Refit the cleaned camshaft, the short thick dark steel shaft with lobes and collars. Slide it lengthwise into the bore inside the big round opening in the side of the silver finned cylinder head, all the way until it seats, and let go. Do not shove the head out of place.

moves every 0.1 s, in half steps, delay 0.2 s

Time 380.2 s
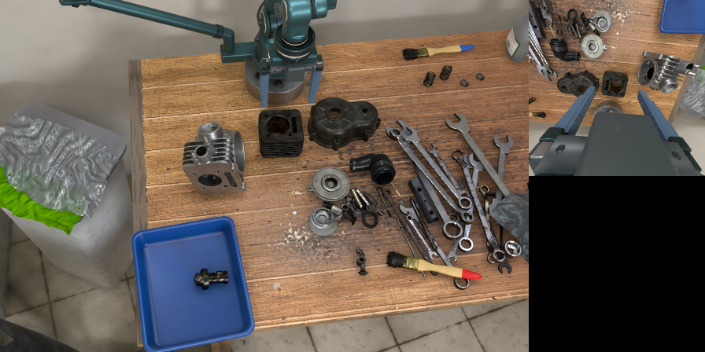C560 R523740429500600500401500487080

hold
R498504494500496500500
R491508484498490501490
R481520460496474501500
R468534433492456499490
R454548408487438501500
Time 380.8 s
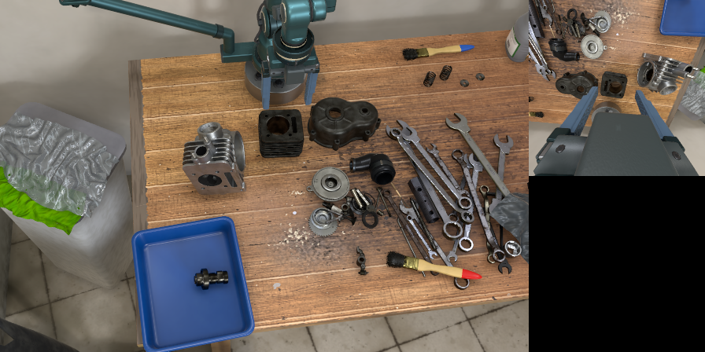C560 R522741428500600500401500484070

R442556391484426503491
R437562382480418507500
R435564379474414510491
R432564379471414512500
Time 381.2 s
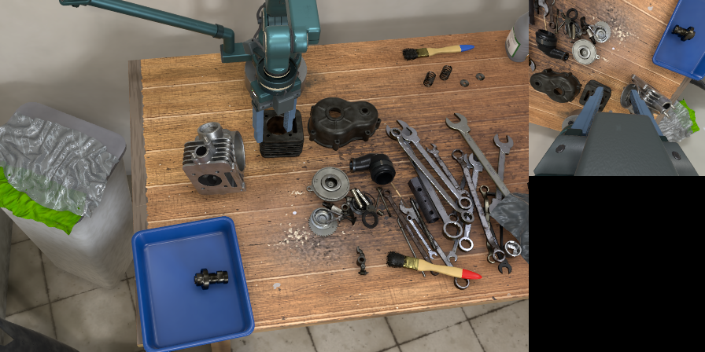C560 R515748413501600493413498451051

R429564379469412516494
R427564380466414522500
R427566383464414526500
R424568388462418530500
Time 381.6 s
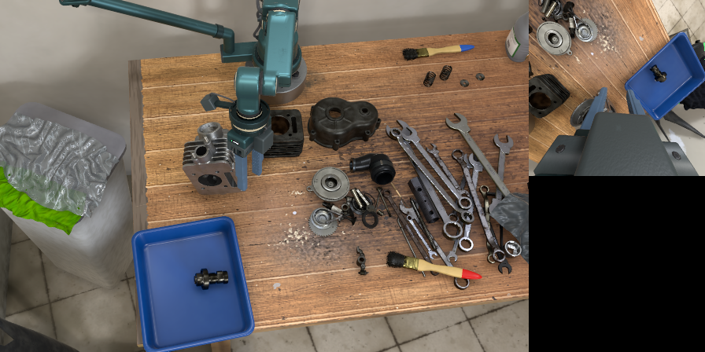C560 R504759393502598479447483417036

R421570394464420534500
R417570402463426537500
R418570412463434540500
R428558433471448536500
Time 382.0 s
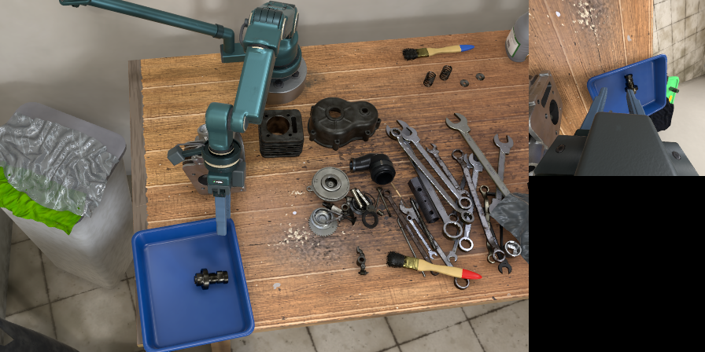C560 R492770375501592460493461408036

R446544454477464528500
R466526474486480517500
R484512488492490509500
hold
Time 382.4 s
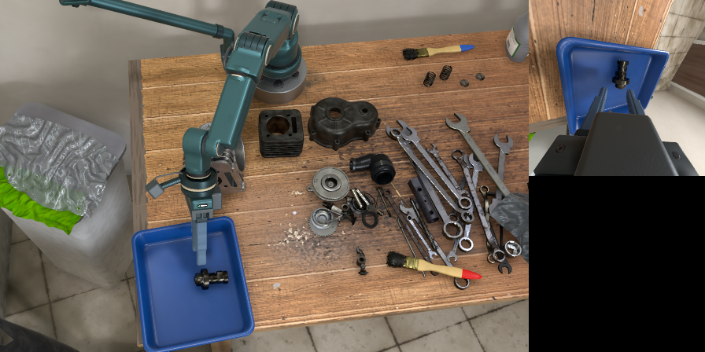C560 R481780365498584446527449419036

hold
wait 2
R500502497500502500500
R502502493500504500500
R504508486500506500500
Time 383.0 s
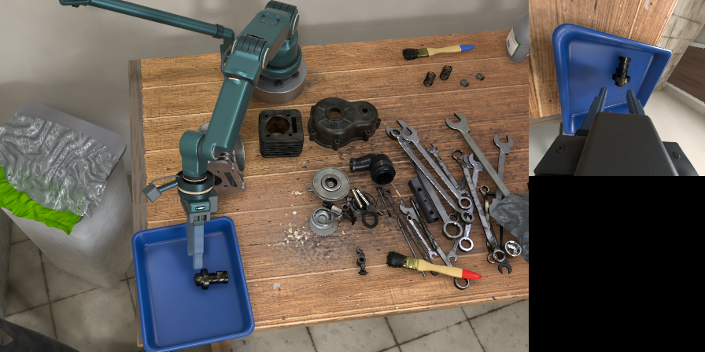C560 R480781364497583444531448421036

R506512479500510500500
R505522475
R502528472500508500500
R500534473
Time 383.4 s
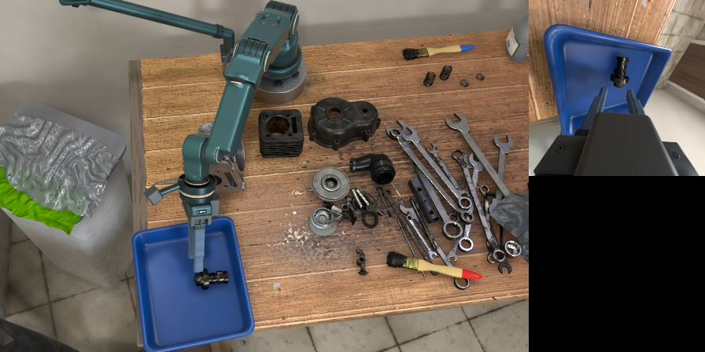C560 R480782362496583445528448420036

R499534474500502500500
R497528481
R498520486
R499512493
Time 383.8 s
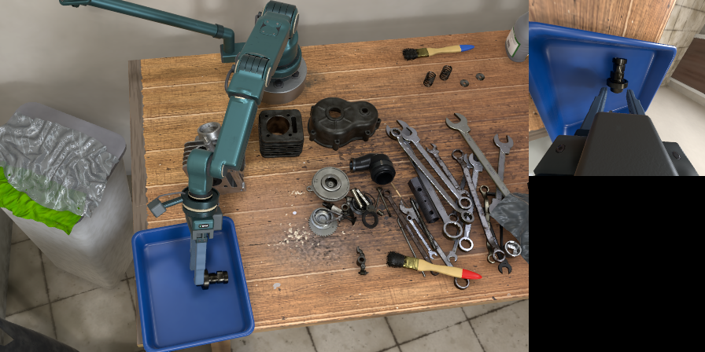C560 R480787358494583445526448419036

hold
hold
R500502500500500500481
hold
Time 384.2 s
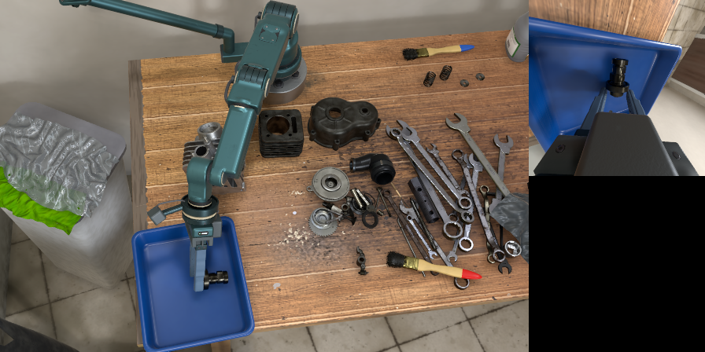C560 R480789356494583445526448419036

hold
R500500500
R500500500500500500490
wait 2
R500494500
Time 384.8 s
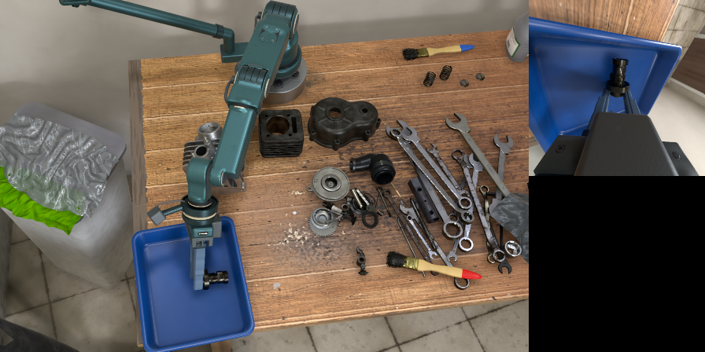C560 R480790356494583445525448419025

R500486500
R500470500
R500460500
R500460500
R500468500
R500480500
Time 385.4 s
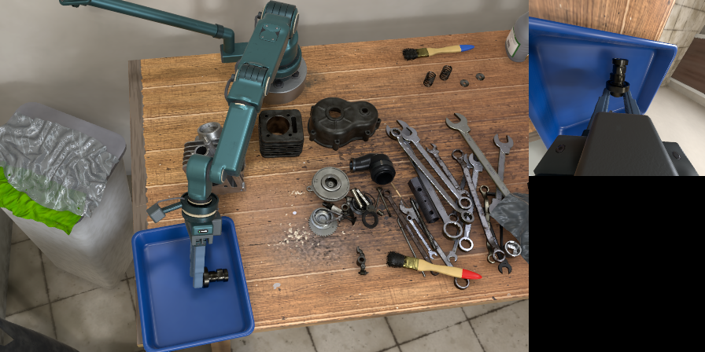C560 R480786356494583445526448419025

hold
hold
hold
hold
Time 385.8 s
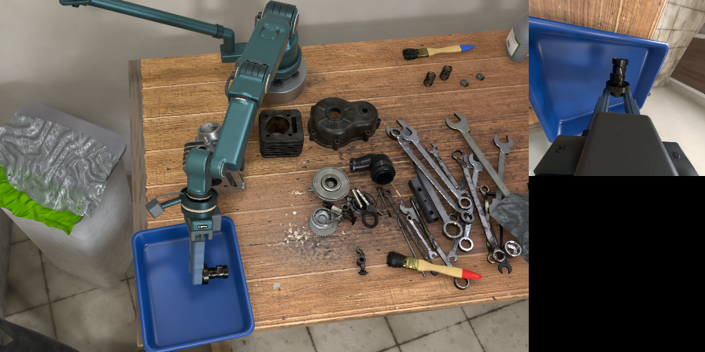C560 R480782356494583445526448419025

R504496499500506494500
R510490499501514489500
R524482500500532476500
R537474503501550465500
R551472506503566452500
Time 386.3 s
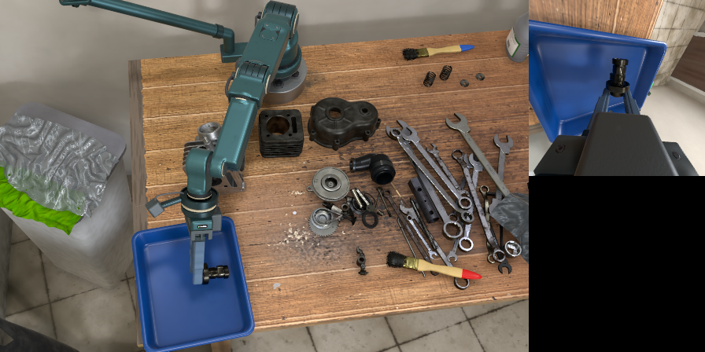C560 R481782356494583445522448418025

R557474511507576447500
R561480516508580442500
R562484520510584444500
R562490523512586444500
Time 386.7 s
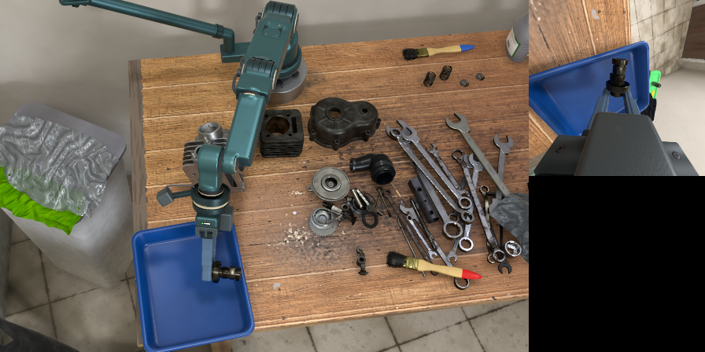C560 R488778356496585448482448416025

R562496526514586446500
R560502530516588446500
R557506532518588447500
R554510535520590450500
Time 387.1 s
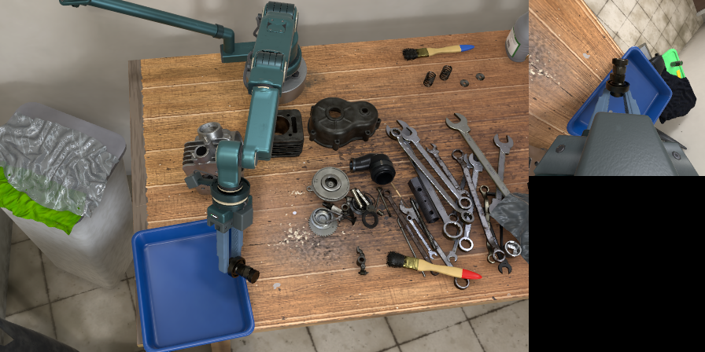C560 R498776360500589455432467435025

R553512536523590453500
R550514539523590456500
R545516540524592458500
R544516541525592459500
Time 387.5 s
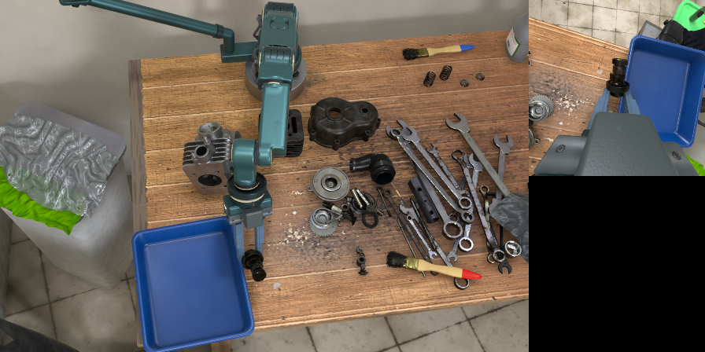C560 R507777365505593463403496476025

R541518541527592461500
R537518542528592465500
R534518542529594467500
R531516542531594468500
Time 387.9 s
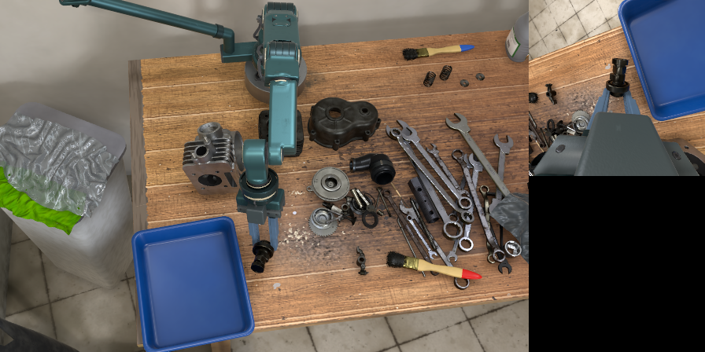C560 R515780372511596473406518529025

R528516542531594468500
R526516539529588472500
R520518533527580476500
R514524525521560482500
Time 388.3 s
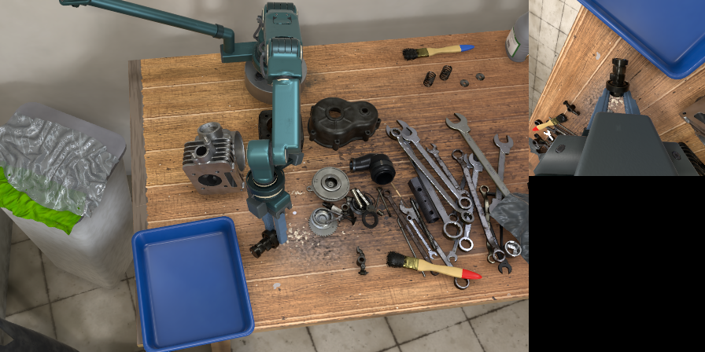C560 R520783379517597482439524575025

R509528516514540488500
R505530509
R501526504504510499500
R500516500
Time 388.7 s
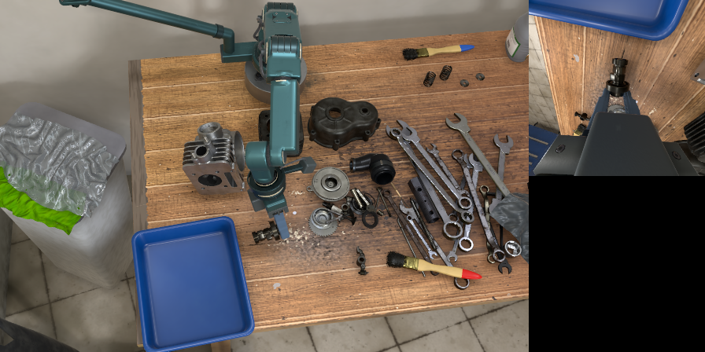C560 R523787384522597487474518595025

R500510500501502502510
R500504500498500504508
R500502500498500510500
R501500502500502518500
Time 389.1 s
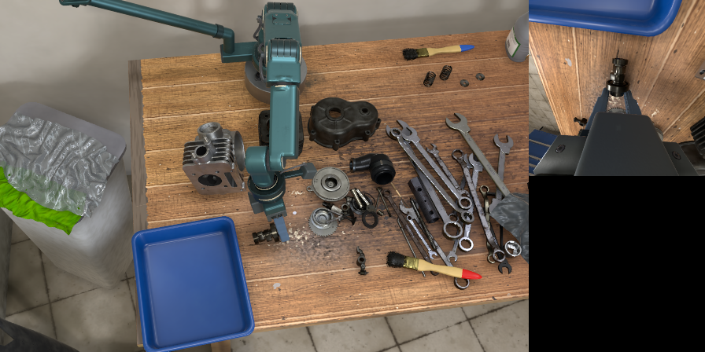C560 R523790384523597488479517596035

R501498502500502527500
R501500502498504534500
R500500500499504538500
R500500500497504540500
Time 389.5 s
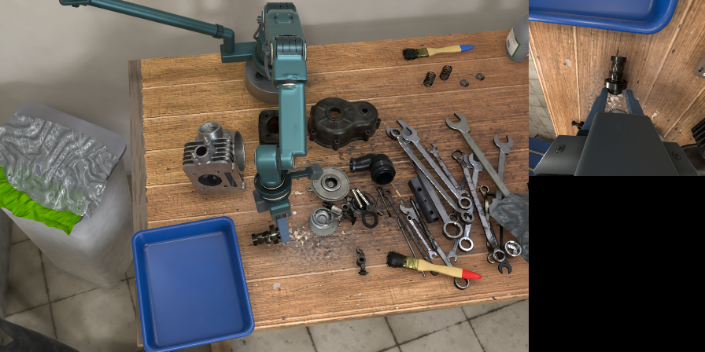C560 R523791384514598488478515596033

R502500499497504540500
R502500499497502540500
R502500499497502540500
R500500500499502541500
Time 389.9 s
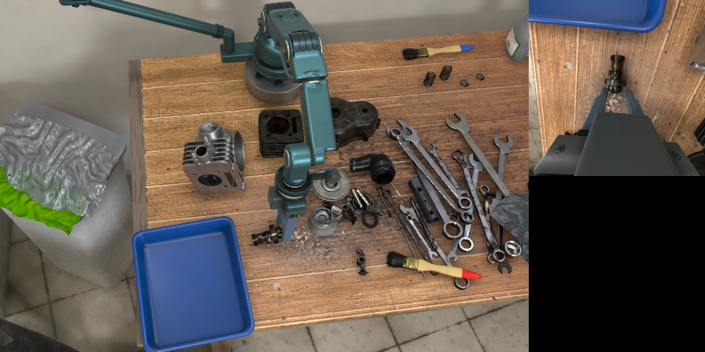C560 R523791384492599487477511597033

R500500500497502542500
R500502500496502541500
R500500500496500541500
R500500500496500541500
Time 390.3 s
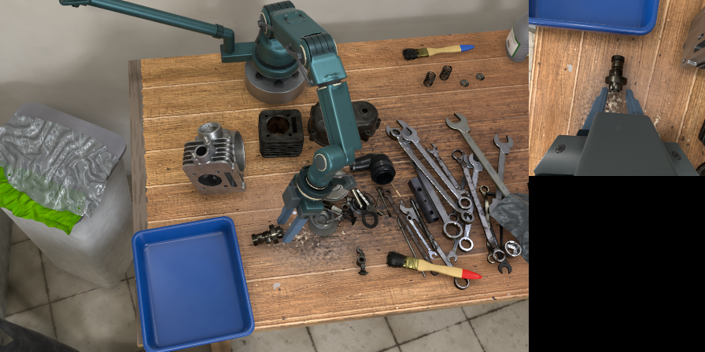C560 R523791384469594486476507597033

R499500498497500540500
R499502498497500540500
R497502500497500537500
R498502501498500528500
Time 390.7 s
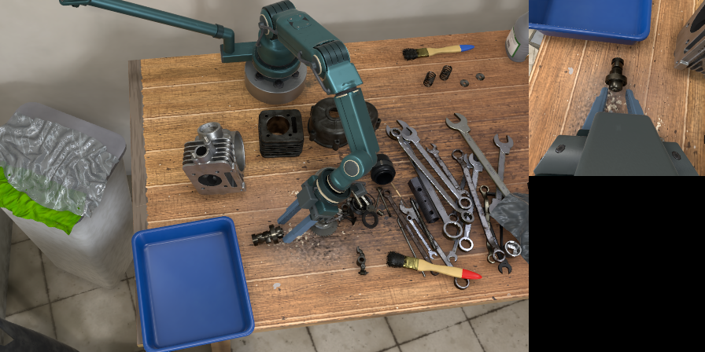C560 R523791384448584484475503597033

R498500501499500517500
R500500500499500508500
hold
hold
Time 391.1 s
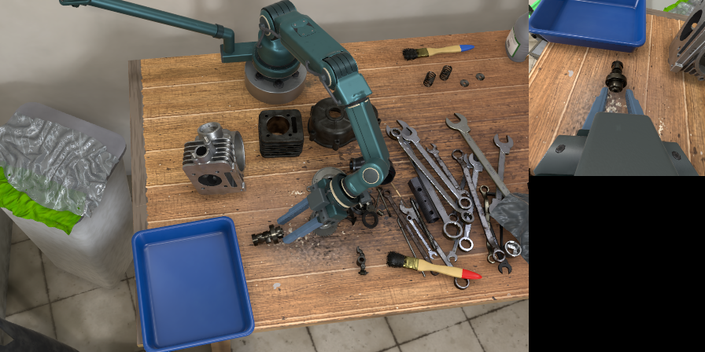C560 R523791384434573483475500597033

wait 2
R499500498
R497500497500498503500
R496500495
R495500494500498503491
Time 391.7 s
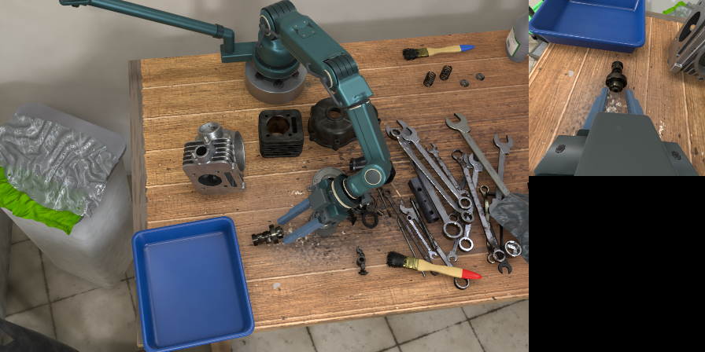C560 R523791384433572483475500597033

hold
hold
R499500498498500501500
hold
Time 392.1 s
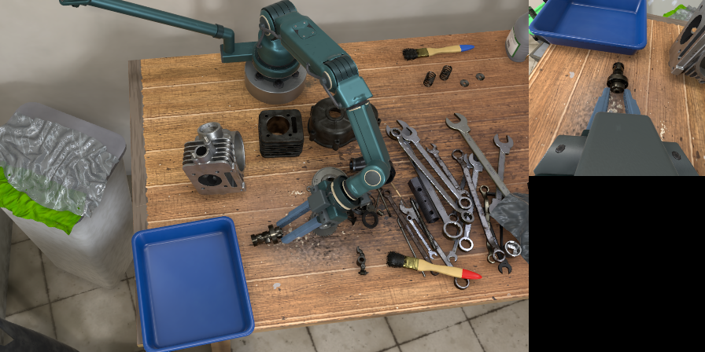C560 R522791383432571482474500597025

R499500498500500500490
R500500500500500500490
R500498500500500500490
R500496500
R500488500
R500476500
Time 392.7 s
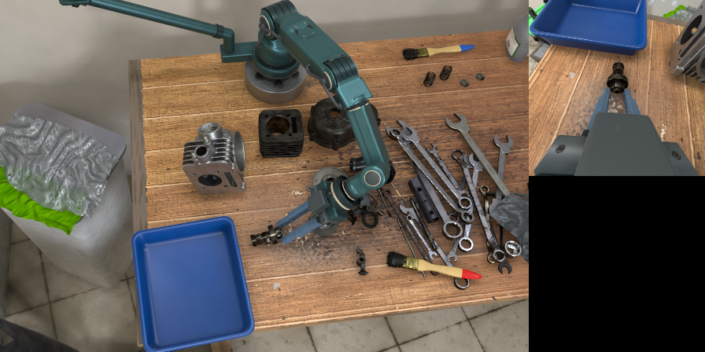C560 R522791383432571482474500597025

R500466500
R500458500
R500460500
R500468500
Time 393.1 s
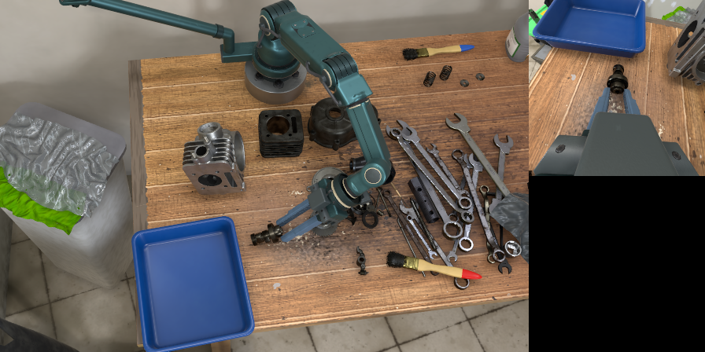C560 R522789383432571482474500597025

R500480500
R500488500
hold
hold
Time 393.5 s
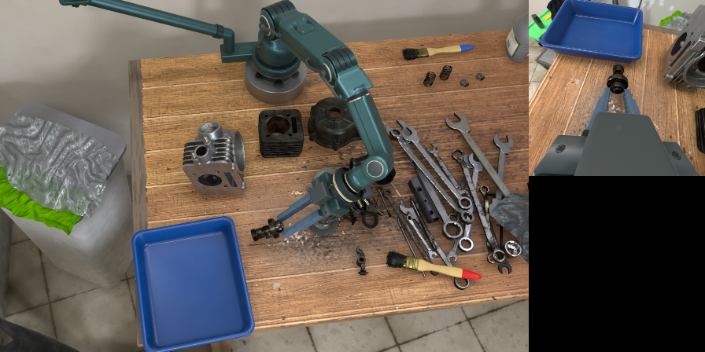C560 R522783383432571482474500597025

hold
hold
R501498504
R502496509500502503500
R503492521501504502500
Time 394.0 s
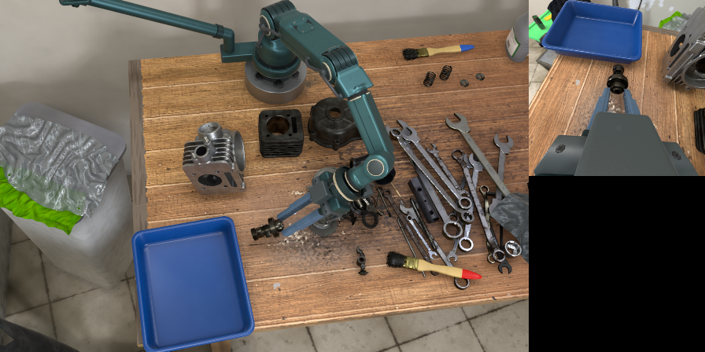C560 R522782383432571482474500597025

R505488536501508502500
R508482554500512500500
R511476570500514500500
R511472583500516500500
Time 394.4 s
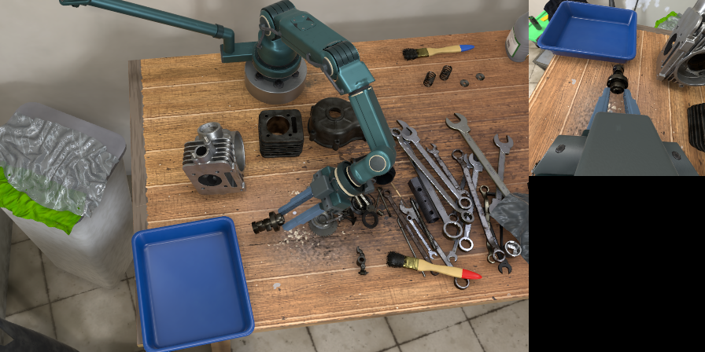C560 R523781387431571484477500597025

R507470590500518500500
R499472594500518503500
R492474594500518503500
R485476593500520503500
